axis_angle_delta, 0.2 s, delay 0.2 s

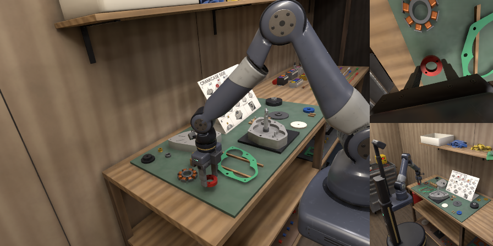R 453 174 61, 1 0 -100, 4 -100 0, 53. Base. Camera -2 691 581, 66 -63 -40, -73 -68 -13

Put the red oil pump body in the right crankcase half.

position: -1.0 -8.1 2.5; rotation: 0.01 0.01 -1.00 6.9; gripper: 4.7
base: 0.0 0.0 0.0
